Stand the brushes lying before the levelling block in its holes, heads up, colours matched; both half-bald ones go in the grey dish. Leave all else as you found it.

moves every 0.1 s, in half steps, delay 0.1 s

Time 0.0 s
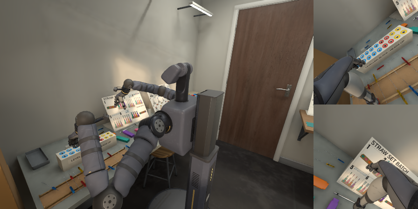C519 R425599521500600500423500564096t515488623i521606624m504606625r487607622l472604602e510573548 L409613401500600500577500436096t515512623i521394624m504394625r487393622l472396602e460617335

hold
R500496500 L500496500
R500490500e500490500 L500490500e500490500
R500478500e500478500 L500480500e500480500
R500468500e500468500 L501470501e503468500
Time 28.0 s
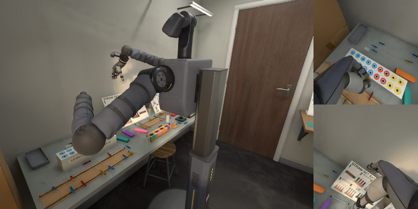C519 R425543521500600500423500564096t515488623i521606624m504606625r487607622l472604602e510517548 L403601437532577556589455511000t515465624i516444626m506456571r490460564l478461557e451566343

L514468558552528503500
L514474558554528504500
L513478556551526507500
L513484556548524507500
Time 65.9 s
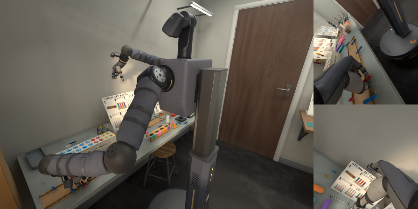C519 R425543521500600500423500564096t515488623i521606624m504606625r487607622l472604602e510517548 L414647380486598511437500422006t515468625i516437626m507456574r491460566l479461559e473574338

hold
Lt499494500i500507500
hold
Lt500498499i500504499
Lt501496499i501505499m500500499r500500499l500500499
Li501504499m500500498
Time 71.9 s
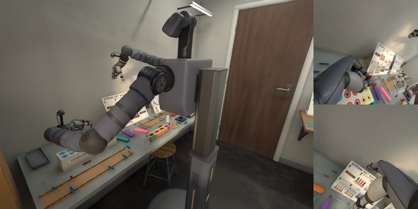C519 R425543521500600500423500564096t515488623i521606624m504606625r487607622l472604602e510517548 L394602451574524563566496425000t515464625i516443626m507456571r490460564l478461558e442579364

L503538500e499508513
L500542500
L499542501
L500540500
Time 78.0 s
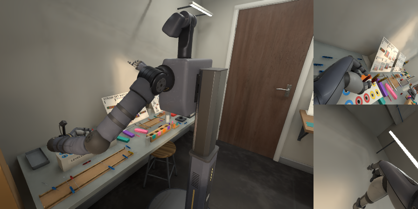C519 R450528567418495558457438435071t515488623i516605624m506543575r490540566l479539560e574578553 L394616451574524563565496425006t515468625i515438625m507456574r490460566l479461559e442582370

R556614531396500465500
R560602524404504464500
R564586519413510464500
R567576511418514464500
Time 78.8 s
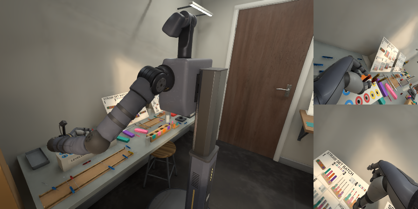C519 R478569571445583507423447535071t515488623i516606624m506543575r490540566l479539560e597573550 L394616451574524563565496425006t515468625i515438625m507456574r490460566l479461559e442582370

R557534477453514472500e527482501
R553528476460514473500e523482502
R547522476465512475500e520480502
R540516478471510478500e514484502
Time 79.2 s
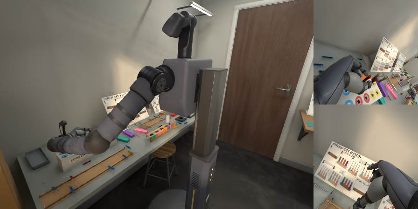C519 R490576565462591482421478557071t515488623i516606624m506543575r490540566l479539560e603569550 L394616451574524563565496425006t515468625i515438625m507456574r490460566l479461559e442582370

R535512481478508482500
R528508485483506486500
R520506491487504490500
R511504494493502493500
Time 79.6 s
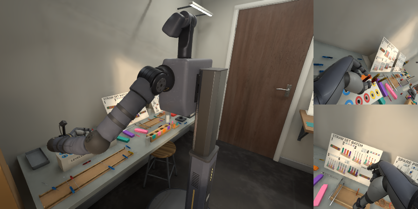C519 R498579560471591469423497564071t515488623i516605624m506543575r490540566l479539560e605566550 L394616451574524563566496425006t515468625i515438625m507456574r490460566l479461559e442582370

hold
hold
hold
R494514492503498500500 L494478492501500499500
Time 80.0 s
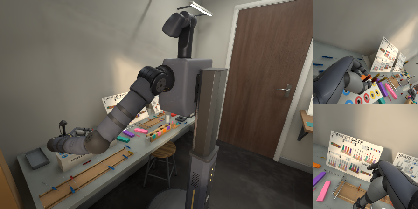C519 R499579560473591468423500564071t515488623i516606624m506543575r490540566l479539560e605566550 L394616451574524563566496425006t515468625i515438625m507456574r490460566l479461559e442582370

R487528482508496497500 L491452486503500500500
R479538472518492492500 L515434487507498501500
R474542467527488489500 L549432494513498501500
R474544467534484488500 L583450499514498500500
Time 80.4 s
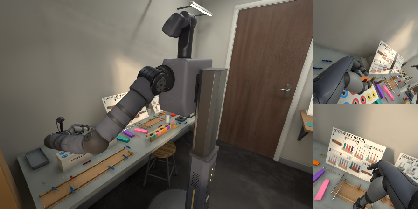C519 R495586556478594475420497560071t515488623i516606624m506543575r490540566l479539560e601569550 L396606449573522564566499425006t515468625i515438625m507456574r490460566l479461559e445580361

R475542468535482486500 L606472501511498500500
R477542470536480485500 L617496501e572500439
R477540470538478483500 L619512500e571498446
R477540470536478482500 L617526498e568496454
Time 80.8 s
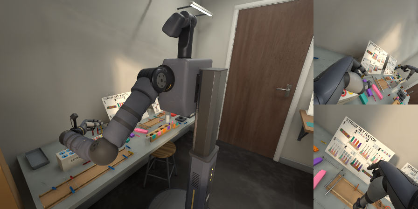C519 R491595550490600498412492547071t515488623i516606624m506543575r490540566l479539560e591575551 L418601449572519566567503426006t515468625i515438625m507456574r490460566l479461559e460579348

R477542470535480481500 L617532498496502499500e567494461
R476544467535478481500 L616538497492502500500e561490464
R476546467533478482500 L614540495490502499500
R475546468529480484500 L607538497490504499500
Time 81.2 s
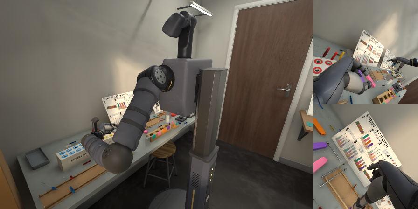C519 R486604544502597524405495530071t515488623i516606624m506543575r490540566l479539560e580582549 L443608449573521565567500425006t515468625i515438625m507456574r490460566l479461559e474577340

R477544470525482485500 L596532497491504497500
R480538475517488491500 L574522498
R487528482507494496500 L551512499497500500500
R493516490 L525506499
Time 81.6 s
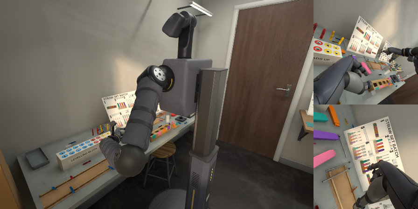C519 R481613539507592539402500519071t515488623i516606624m506543575r490540566l479539560e574586546 L462614448574523563566496425006t515468625i515438625m507456574r490460566l479461559e482576336

R498506496500498500500
L500500500
R501500501500500500500
hold
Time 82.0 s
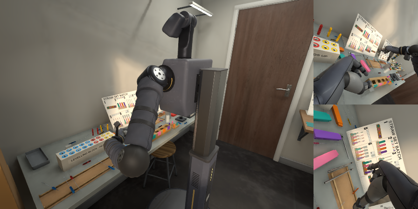C519 R481614538508591540402500518071t515488623i516606624m506543575r490540566l479539560e574587546 L464614448574524563566495425006t515468625i515438625m507456574r490460566l479461559e483576336

hold
B499500502
B497500510
B494500521
R500498497 B490500533
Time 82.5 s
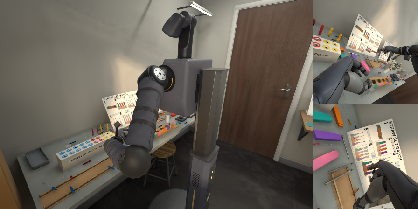C519 R479614536507592540401500516071t515488623i516606624m506543575r490540566l479539560e572587546 L464615446572524565568495426006t515468625i515438625m507456574r490460566l479461559e486576334

R498498496 L501500496 B487500543
B484499553
B481499561
B479499568
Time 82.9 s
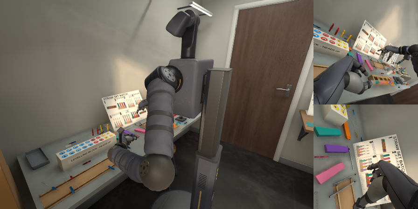C519 R470614521501591540400500501071t515488623i516606624m506543575r490540566l479539560e560587544 L469615429562524575578495437006t515468625i515438625m507456574r490460566l479461559e507576322

B478499573
L501498499 B476498578
R499500499 B475498581
B475498581
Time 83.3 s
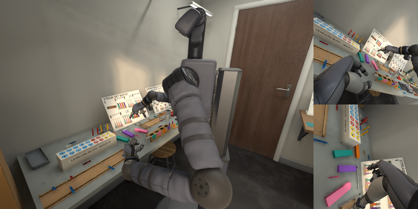C519 R460614497491591540402500478071t515488623i516606624m506543575r490540566l479539560e543587540 L480614407543524587590495456006t515468625i515438625m507456574r490460566l479461559e542575311

B475498580
B476498579
B477498575
B479498569
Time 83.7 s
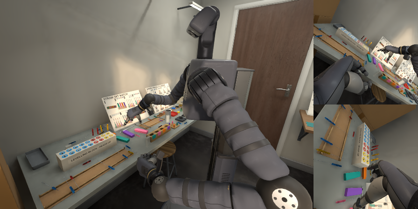C519 R457614470482591537410500456071t515488623i516606624m506543575r490540566l479539560e527587531 L497614387522524595598496479006t515468625i515438625m507456574r490460566l479461559e579575309

B480499562
R500500503 B483499554
B486499545
B489499536
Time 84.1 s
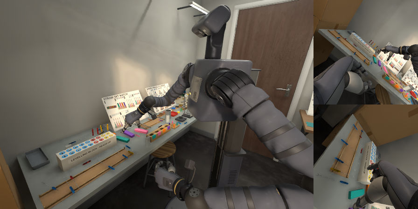C519 R458614451476591533419500442071t515488623i516606624m506543575r490540566l479539560e517587522 L512614376506524597600496495006t515468625i515438625m507456574r490460566l479461559e605575312

L496502502 B492499525
B496499514
R500500503 L497500503 B501499505
B510499503
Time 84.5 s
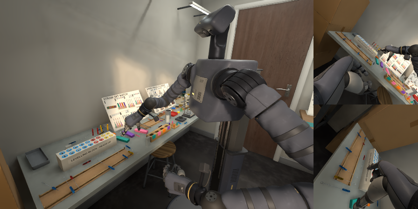C519 R459614445475591532422500438071t515488623i516606624m506543575r490540566l479539560e514587520 L516614373501524597600496500006t515468625i515438625m507456574r490460566l479461559e613576314

B521500508
B533500515
R491504497 B544500520
B553501523
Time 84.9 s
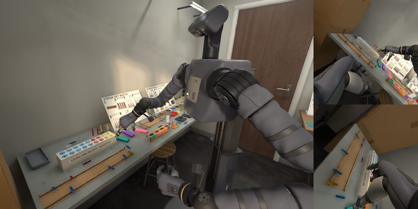C519 R446614440474591531423500436071t515488623i516606624m506543575r490540566l479539560e499587516 L505614369498524597600496503006t515468625i515438625m507456574r490460566l479461559e603576313

L497502497 B560501528
B564502528
B567502528
B566502528
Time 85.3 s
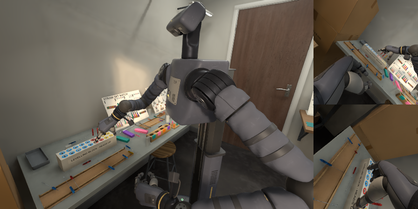C519 R419614424472591529429500430071t515488623i516606624m506543575r490540566l479539560e465587504 L483615358490524597599496511006t515468625i515438625m507456574r490460566l479461559e586576310

B564502525
B559501524
B552501520
B542501518
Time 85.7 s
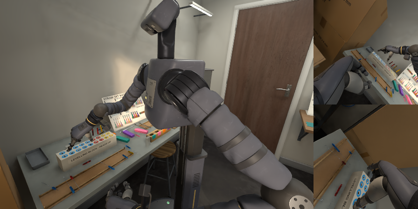C519 R394614407470591527434500425071t515488623i516606624m506543575r490540566l479539560e435587491 L462615347484524596598495518006t515468625i515438625m507456574r490460566l479461559e569576306

B532501513
B521500507
hold
L503498503
